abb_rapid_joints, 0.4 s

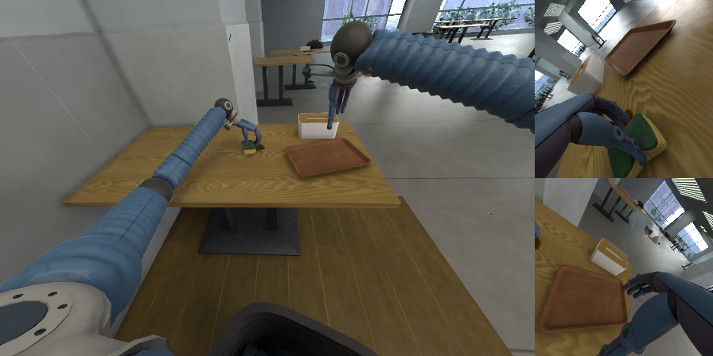R joints 105 20 -79 96 -119 92 -107, 778 76 267, 0 0 -100, 100 0 0, 116, tips 15 -27 139, 23 111 142, 6 111 142, -11 111 137. L joints 61 43 -28 71 79 -84 -47, 880 481 25, 0 0 -100, -55 83 0, 46, tips 15 -7 144, 23 -68 142, 6 -68 142, -10 -64 137. Torso joints 234. Camera 143 39 532, 68 33 -66, 39 -92 -6
T_ROB_R: MoveAbsJ [104.9,19.9,-79.2,96.3,-118.7,92.4,-107.0], vmax, fine, tool0;
T_ROB_R: g_MoveTo 116.2;
T_ROB_R: Set_thumb [15.0,-27.0,138.7];
T_ROB_R: Set_index [23.1,110.7,142.2];
T_ROB_R: Set_middle [6.1,110.9,142.1];
T_ROB_R: Set_ring [-10.6,111.5,137.5];
T_ROB_L: MoveAbsJ [61.4,43.1,-28.3,70.9,79.3,-84.4,-46.9], vmax, fine, tool0;
T_ROB_L: g_MoveTo 45.8;
T_ROB_L: Set_thumb [15.0,-7.2,143.7];
T_ROB_L: Set_index [23.1,-68.0,142.2];
T_ROB_L: Set_middle [5.6,-67.9,141.7];
T_ROB_L: Set_ring [-10.4,-63.8,137.4];
Set_torso [234.4];

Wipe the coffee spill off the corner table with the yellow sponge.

T_ROB_R: MoveAbsJ [104.9,19.9,-79.2,96.2,-118.7,92.4,-107.0], vmax, fine, tool0;
T_ROB_L: MoveAbsJ [64.6,37.8,-30.6,67.4,76.2,-83.2,-45.4], vmax, fine, tool0;
T_ROB_L: g_MoveTo 30.6;
T_ROB_L: Set_thumb [14.5,-12.8,144.1];
T_ROB_L: Set_index [23.0,-66.9,142.0];
T_ROB_L: Set_middle [5.7,-67.2,141.6];
T_ROB_L: Set_ring [-10.3,-62.4,137.1];
